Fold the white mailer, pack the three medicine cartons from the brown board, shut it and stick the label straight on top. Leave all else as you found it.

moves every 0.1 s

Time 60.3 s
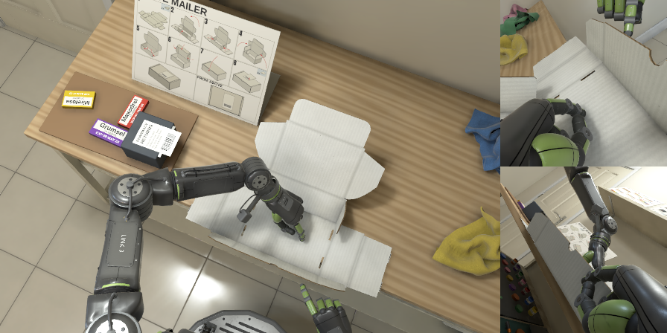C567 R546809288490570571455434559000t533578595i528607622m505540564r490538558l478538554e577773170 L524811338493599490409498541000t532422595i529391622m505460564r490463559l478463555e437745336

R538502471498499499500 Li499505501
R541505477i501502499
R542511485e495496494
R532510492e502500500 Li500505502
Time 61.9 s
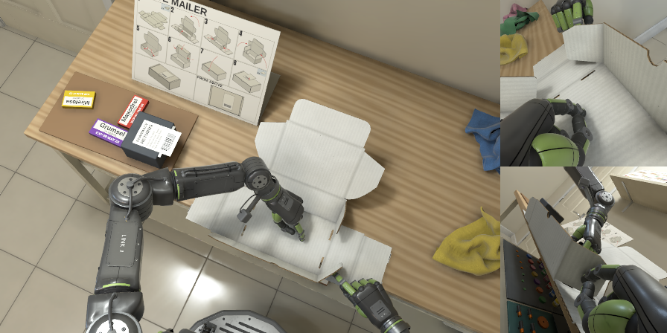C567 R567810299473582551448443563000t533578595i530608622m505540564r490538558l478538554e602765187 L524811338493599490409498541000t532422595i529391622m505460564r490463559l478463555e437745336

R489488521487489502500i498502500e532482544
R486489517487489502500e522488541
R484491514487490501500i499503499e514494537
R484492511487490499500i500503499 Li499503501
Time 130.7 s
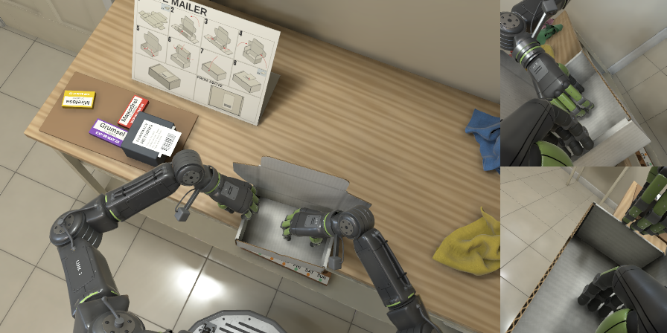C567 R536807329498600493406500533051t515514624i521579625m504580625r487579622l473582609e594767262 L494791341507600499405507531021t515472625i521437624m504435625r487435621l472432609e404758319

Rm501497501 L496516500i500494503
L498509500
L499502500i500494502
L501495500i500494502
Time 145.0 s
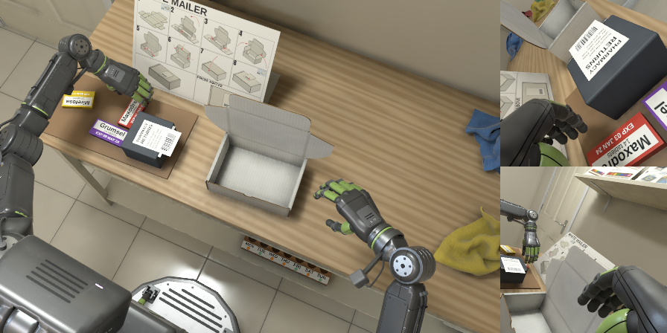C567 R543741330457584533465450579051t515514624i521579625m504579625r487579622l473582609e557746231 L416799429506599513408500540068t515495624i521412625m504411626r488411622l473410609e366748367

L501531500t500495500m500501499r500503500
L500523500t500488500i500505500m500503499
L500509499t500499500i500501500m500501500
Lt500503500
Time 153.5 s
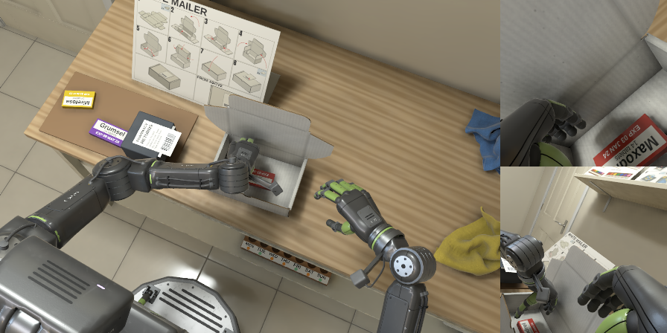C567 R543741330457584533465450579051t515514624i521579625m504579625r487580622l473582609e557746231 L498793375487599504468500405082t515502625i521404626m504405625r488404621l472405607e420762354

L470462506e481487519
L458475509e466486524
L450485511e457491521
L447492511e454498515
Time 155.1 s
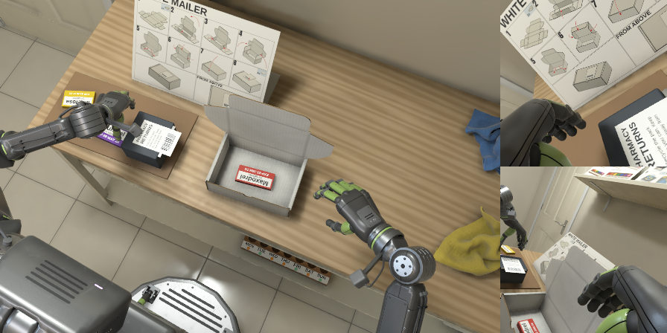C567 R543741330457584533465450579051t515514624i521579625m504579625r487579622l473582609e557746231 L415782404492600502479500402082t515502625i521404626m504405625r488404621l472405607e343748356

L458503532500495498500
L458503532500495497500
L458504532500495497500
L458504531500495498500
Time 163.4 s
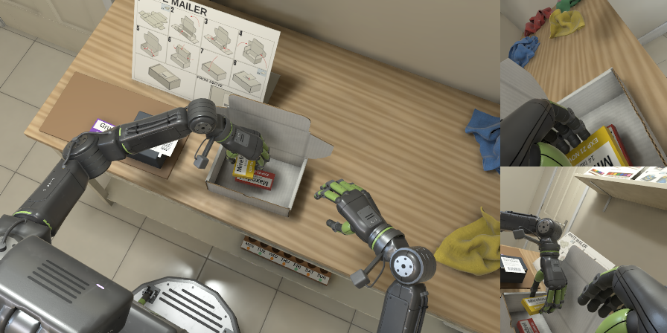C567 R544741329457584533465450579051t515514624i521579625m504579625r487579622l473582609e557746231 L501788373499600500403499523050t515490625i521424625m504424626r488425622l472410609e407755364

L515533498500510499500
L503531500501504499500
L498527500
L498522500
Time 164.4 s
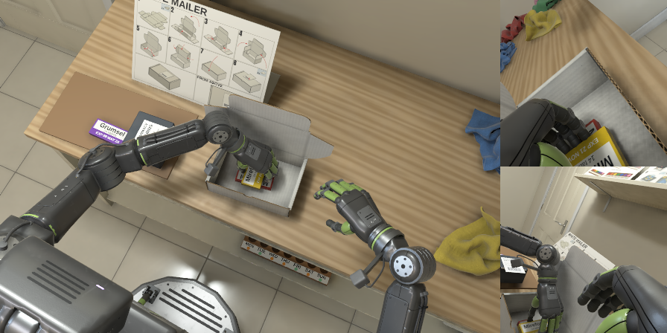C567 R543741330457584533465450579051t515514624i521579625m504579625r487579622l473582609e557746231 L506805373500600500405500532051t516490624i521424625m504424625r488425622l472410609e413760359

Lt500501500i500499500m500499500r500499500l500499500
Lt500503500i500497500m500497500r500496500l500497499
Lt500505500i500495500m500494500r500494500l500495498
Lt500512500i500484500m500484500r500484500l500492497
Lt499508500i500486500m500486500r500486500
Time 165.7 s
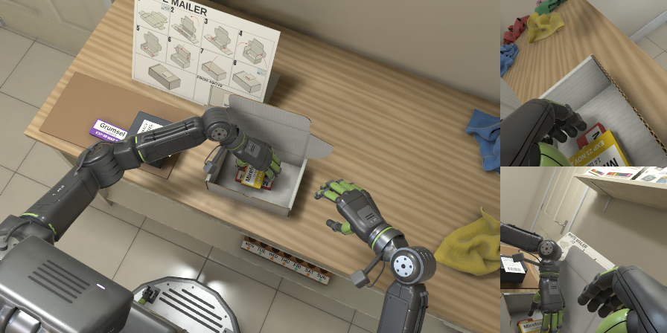C567 R543741330457584533465450579051t515514624i521579625m504579625r487579622l473582609e557746231 L505798373500600500405500532076t515499625i521408625m504407625r488407622l473409609e412757361

L481458501500491500500
L466468503500485500500
L456478504499483500500
L452485504499482500500
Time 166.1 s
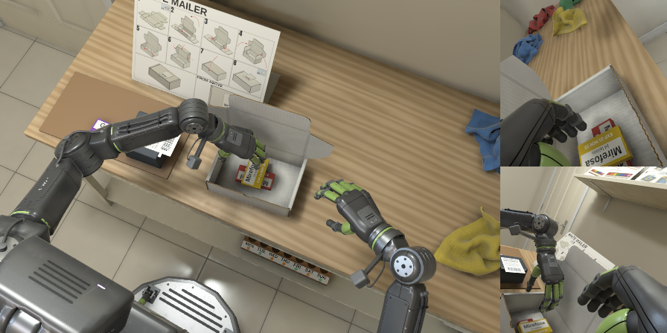C567 R543741330457584533465450579051t515514624i521579625m504579625r487579622l473582609e557746231 L493784374500600501401500513076t515499625i521408625m504407625r488407622l473409609e397755366

L452489505500482500500
L452490505500482500500
L452491507499483500500
L452492509499483500500
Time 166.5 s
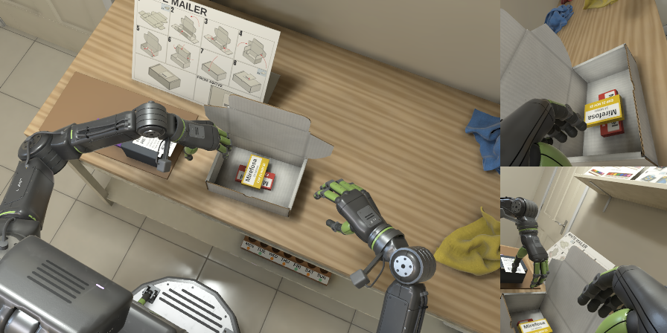C567 R543741330457584533465450579051t515514624i521579625m504579625r487579622l473582609e557746231 L472779377500600500401501485076t515499625i521408625m504407625r488407622l473409609e376756366

L452493512500482501500
L453494515500482501500
L454495518499482500500
L455496520500483500500
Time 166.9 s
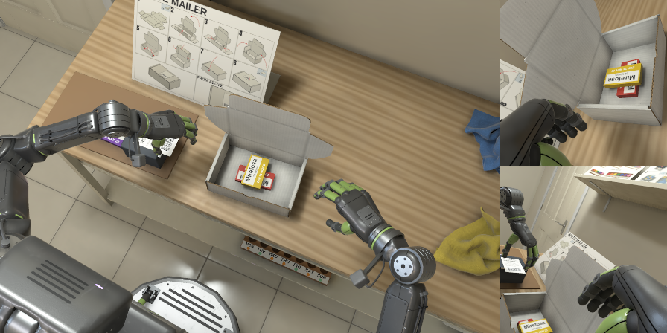C567 R543741330457584533465450579051t515514624i521579625m504579625r487580622l473582609e557746231 L451777383500600500409500458076t515499625i521408625m504407625r488407622l473409609e357753362

L456498521500483500500e463487487
L455501520500482500500e464485485
L455503519500482500500e467485484
L455507518500483501500e467485482
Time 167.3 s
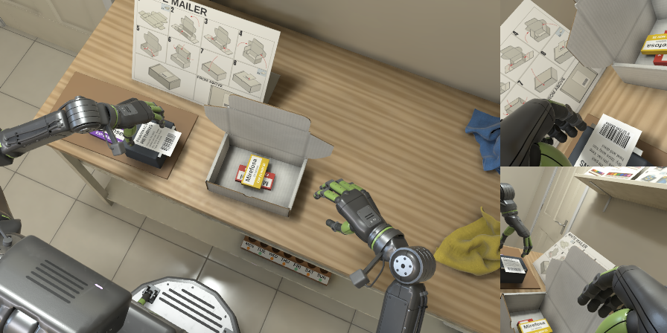C567 R543741330457584533465450579051t515514624i521579625m504579625r487579622l473582609e557746231 L431777392500600500424500435076t515499625i521408625m504407625r488407622l473409609e341747355

L456509518500483501500
L456511517500482500500
L456513517500482500500
L458516516500483500500
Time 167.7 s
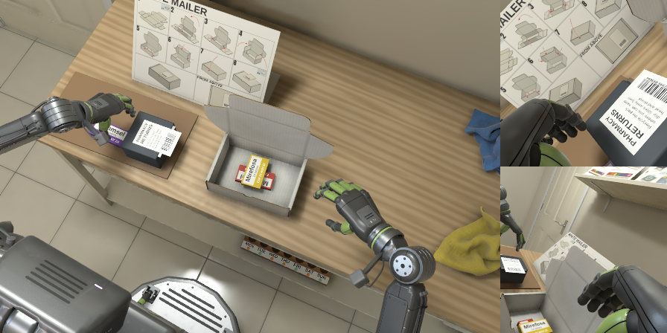C567 R543741330457584533465450579051t515514624i521579625m504579625r487580622l473582609e557746231 L411783400500600500444500417076t515499625i521408625m504407625r488407622l473409609e328739347

L466524513500485500500
L475530509500488500500
L487521504
hold
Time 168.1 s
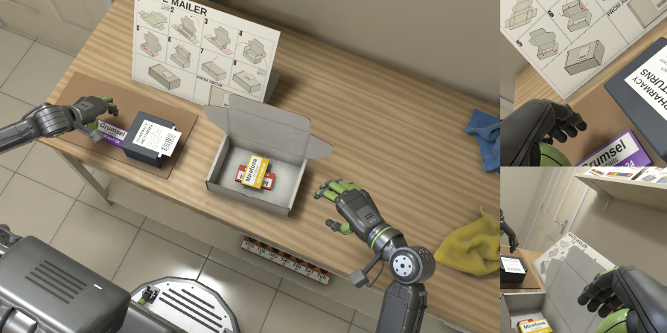C567 R543741330457584533465450579051t515514624i521579625m504579625r487579622l473582609e557746232 L400793405500600500459500409076t515499625i521408625m504407625r488407622l473409609e324736343

hold
hold
hold
L501512498500499500500t500497500i500505500m500505500r500505500l500501500
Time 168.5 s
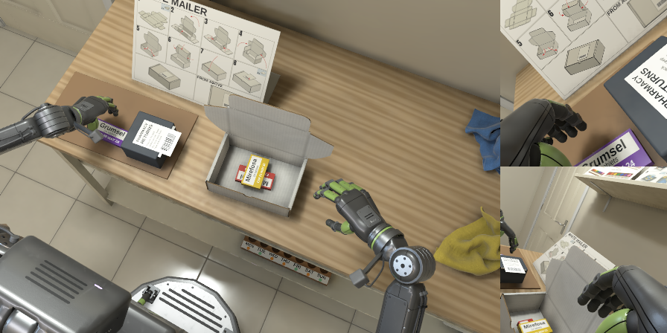C567 R543741330457584533465450579051t515514624i521579625m504579625r487579622l473582609e557746232 L400793405500600500459500409076t515499625i521408625m504407625r488407622l473409609e324736343

L503525497
L502530498t500497500
L500528499t500497500m500502500
L500517499501500500500t500498500i500502500l499497499
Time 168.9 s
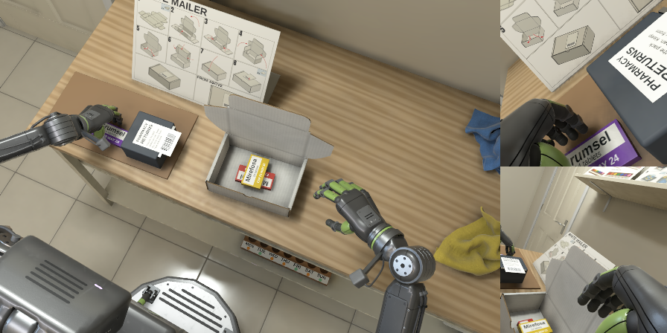C567 R543741330457584533465450579051t515514624i521579625m504579625r487580622l473582609e557746232 L401806404500600500460500409068t515496625i521413625m504412625r488412622l474414610e326742343

Lt500494500i500504500m500502500
Lt500499500i500501500m500501500
Lt500495500i500502500m500502500
Li500505500m500505500r500505500l499500499
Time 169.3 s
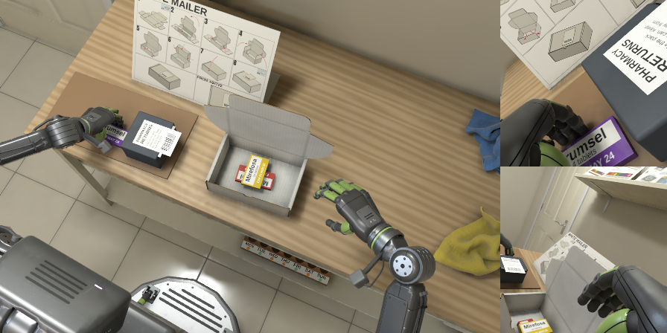C567 R543741330457584533465450579051t515514624i521579625m504579625r487580622l473582609e557746231 L401807404500600500460500408061t515491625i521416625m504414625r488412622l473414610e326743343

Li500505500m500505500l499500499
Lt500497500i500505500m500505500r500505500l499500499
L500499499t500497500i500505500m500505500r500505500l499498499
Lt500496500i500505500m500505500r500505500l499497498
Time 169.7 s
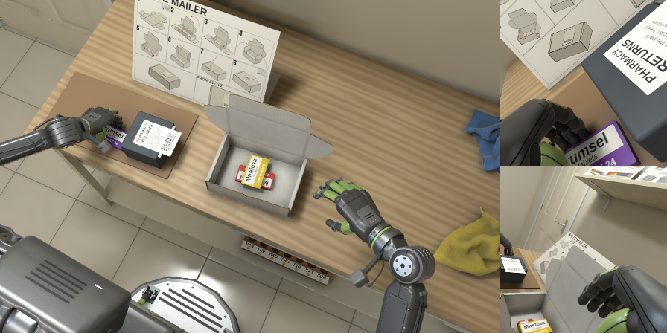C567 R543741330457584533465450579051t515514624i521579625m504579625r487579622l473582609e557746232 L401807404500600500460500408051t515487625i521422626m504421626r488419622l473418611e326743343

Li500505500m500505500r500505500l499496498
Lt500500499i500501500m500501500r500506500l499491498
Lt500495499i500502499r500506500
Lt500490499i500503499m500501499r500501500l499494498
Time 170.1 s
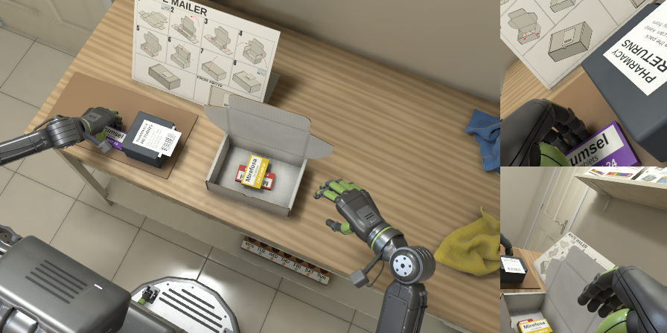C567 R543741330457584533465450579051t515514624i521579625m504579625r487579622l473582609e557746232 L401807404500600500460500408050t515488624i521424625m504423626r487424622l473413610e326743343

Lt500488499i500504499m500502499r500501500
Lt500488499i500505500m500503499
Li500506500r500502499
hold
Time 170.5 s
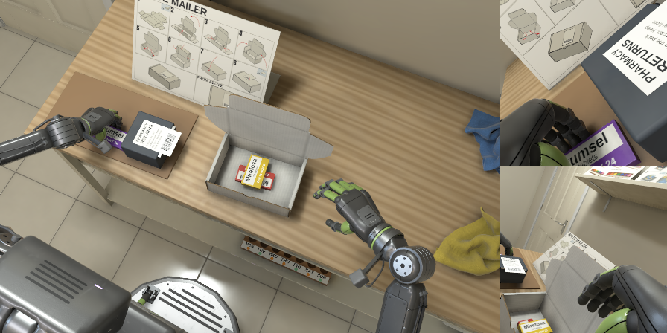C567 R543741330457584533465450579051t515514624i521579625m504579625r487580622l473582609e557746232 L401807404500600500460500408048t516486624i521424625m504423625r487423622l473414610e326743343

hold
L499495499r500501500
L499490499
L500483499
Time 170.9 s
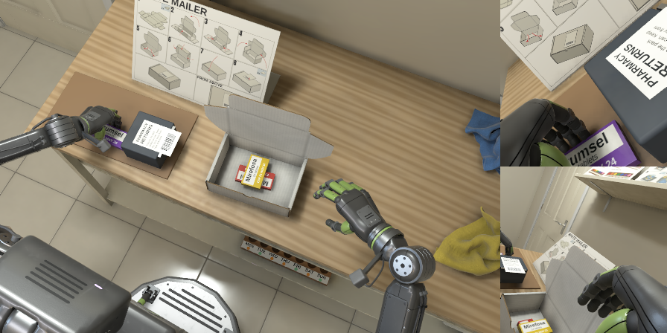C567 R543741330457584533465450579051t515514624i521579625m504579625r487579622l473582609e557746232 L401805404500600500460500408048t516486624i521424626m504423625r487423622l473414610e326742343

L500475499
L500462499500503500500
L503452497500506500500
L511450493500511500500
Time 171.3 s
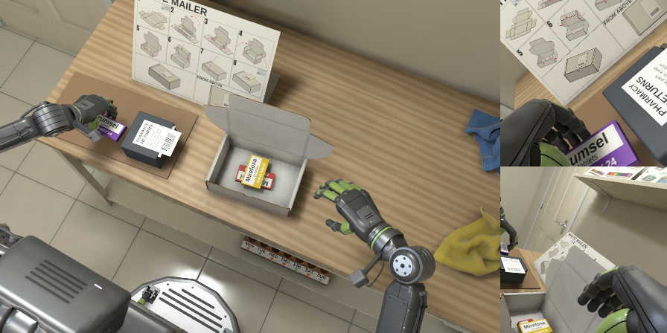C567 R543741330457584533465450579051t515514624i521579625m504579625r487579622l473582609e557746232 L402787403500600501454500411048t516486624i521424626m504423625r487423622l473414610e324736343

L519457489500516500500
L532472484500518500500
L542487480499518500500
L547497478499518500500t499490499e528523521
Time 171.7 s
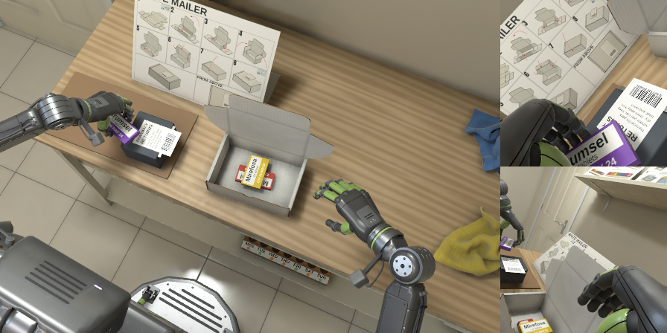C567 R543741330457584533465450579051t515514624i521579625m504579625r487580622l473582609e557746232 L418777396500600500432500427048t515486624i521424626m504423625r487423622l473414610e330740348

L548501477500518500500
L547503477500518500500
L547503477500518500500
L547503478500518499500
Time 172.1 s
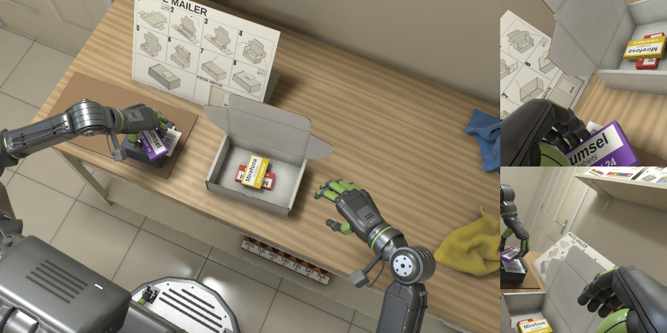C567 R543741330457584533465450579051t515514624i521579625m504579625r487579622l473582609e557746231 L440779386500600500414500449048t515486624i521424626m504423625r487423622l473413610e345749357

L547503478500518499500
L546503477500517500500
L547502478500517500500
L548503480500518499500
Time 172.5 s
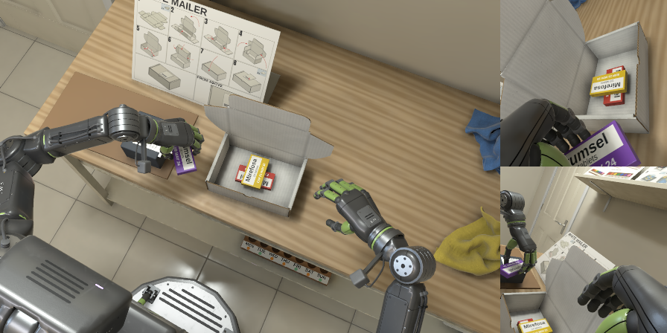C567 R543741330457584533465450579051t515514624i521579625m504579625r487579622l473582609e557746231 L461780377499600500403499474048t515486624i521424626m504423625r487423622l473413610e364755363

L548503482500518499500
L549503487500518499500
L550504492500518499500
L550505496501518500500
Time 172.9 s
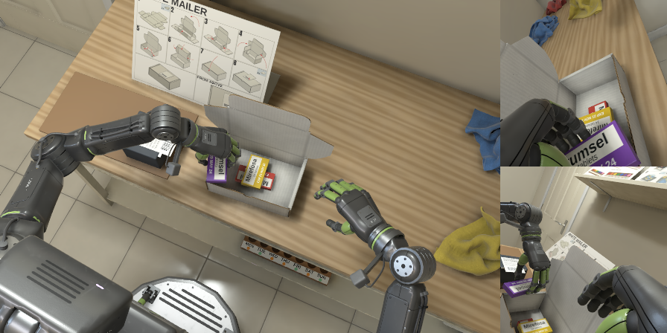C567 R543741330457584533465450579051t515514624i521579625m504579625r487580622l473582609e557746231 L481782372500600499400500499048t515486624i521424626m504423625r487423622l473413610e386757366

L550507499501517500500
L548512501500517499500
L542519502500517499500
L526525502500512499500
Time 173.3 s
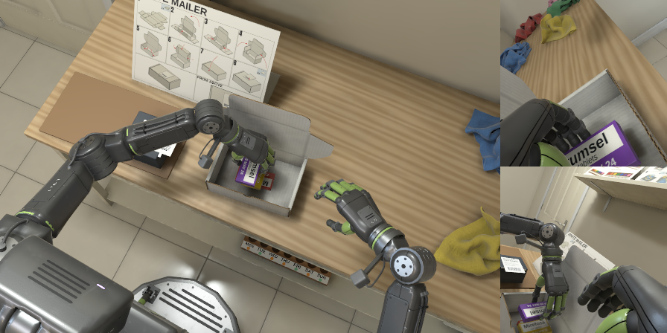C567 R544741330457584533465450579051t515514624i521579625m504579625r487580622l473582609e557746231 L504790373499600500404499528048t515486624i521424626m504423625r487423622l473413610e409754364

L511528501501507499500
L501528500
L498522500
L498513500
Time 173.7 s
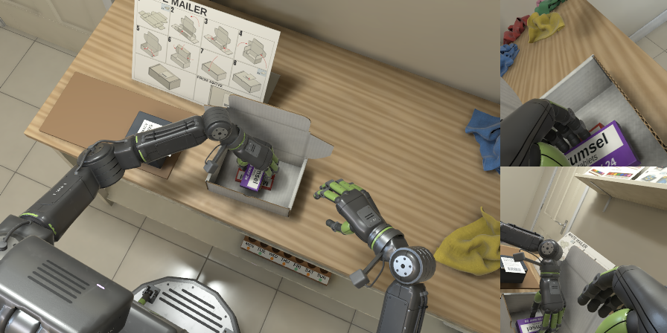C567 R543741330457584533465450579051t515514624i521579625m504579625r487579622l473582609e557746231 L506800373499600500405499532048t515486624i521424626m504423625r487423622l473413610e413758360

hold
hold
hold
Lt500492499i500504499m500502500
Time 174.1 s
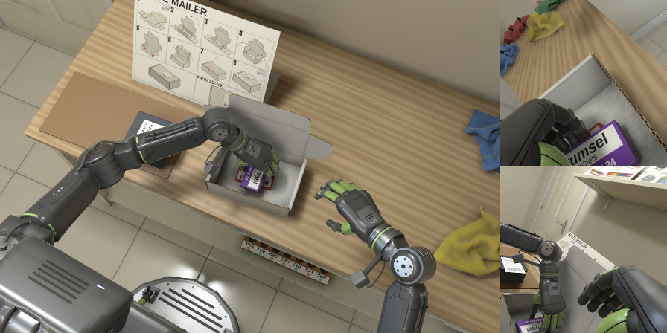C567 R543741329457584533465450579051t515514624i521579625m504579625r487579622l473582609e557746231 L506801373500600501405500532048t515486624i521424626m504423625r487423622l473413610e413759360

Lt500497500i500501500m500501500r500501500l500499500
Lt500501500i500499500m500499500r500499500
Lt500503500i500497500m500497500r500496500l500497499
Lt500505500i500495500m500494500r500494500l500496498
Lt500507500i500490500m500492500r500492500l500495498
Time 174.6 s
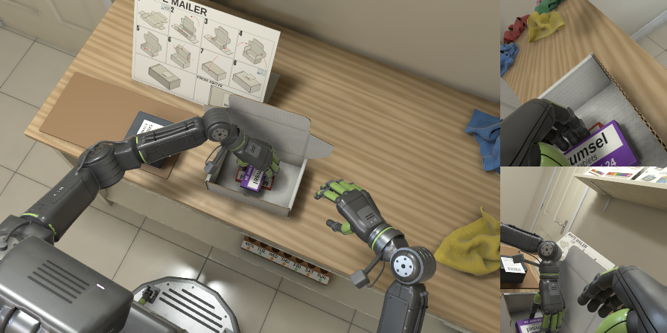C567 R543741330457584533465450579051t515514624i521579625m504579625r487580622l473582609e557746231 L506801373500600501405499532054t515490624i521421625m504420625r487419622l473410609e413759360

Lt500504500i500492500l500497499
Lt500501500i500496500l500503501
hold
hold
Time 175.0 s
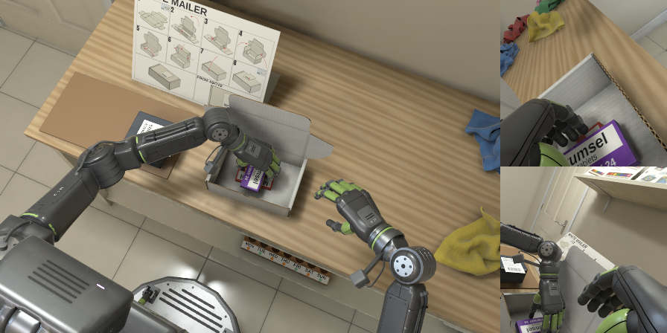C567 R543741330457584533465450579051t515514624i521579625m504579625r487579622l473582609e557746231 L506801373500600501405499532064t515493624i521414626m504414625r487414622l473411609e413759360

L499498500
L499493500
L499486499
L498477499
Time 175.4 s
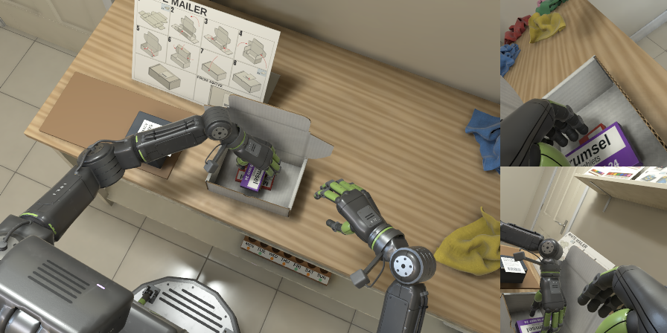C567 R543741330457584533465450579051t515514624i521579625m504579625r487580622l473582609e557746231 L506799373500600501405499532064t515493624i521414626m504414625r487414622l473412609e413758361

L498471500e501486507
L499469500e502484507
L499470499e503485506
L499481499
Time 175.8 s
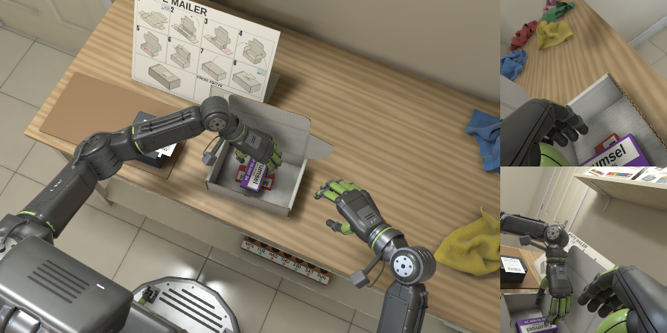C567 R543741330457584533465450579051t515514624i521579625m504579625r487579622l473582609e557746231 L506788373500600501405499532064t515493624i521414626m504414625r487414622l473412609e413752364

hold
hold
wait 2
L498499499
L497499500
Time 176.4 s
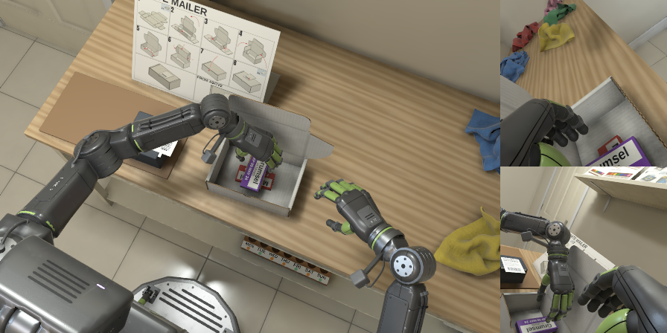C567 R543741330457584533465450579051t515514624i521579625m504579625r487580622l473582609e557746231 L506785373500600501405499532064t515493624i521414626m504414625r487414622l473412609e413751364

hold
hold
hold
R491495519499507498500t500512500i500488500m500488500r500488500l500488500 L484499501500502499500t500488500i500511500m500512500r500512500l500512500
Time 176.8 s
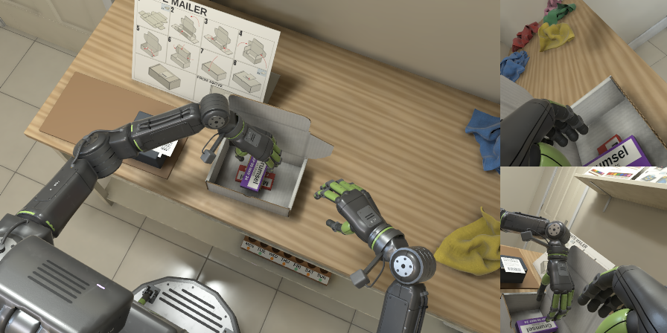C567 R543741331458584534466451580050t515514624i521579625m504579625r487579622l473582609e557746231 L505785373500600501405500532063t515493624i521414626m504414625r487414622l473412609e412751364

R483492538498513496500 L470499502499504499500
R478491546498515495500t500504500i500498500m500499500r500495500l500495500 L464500504499505499500t500488500i500511500m500512500r500512500l500511500
R479490546499516496500t501516496i500493498m500497499r500497500l500497500 L465500503499505499500t500490500i500508500m500507500l500505500
R480489544499516496500t500502499i500497499 L466500502499505499500t500492500m500505500r500505500l500505500
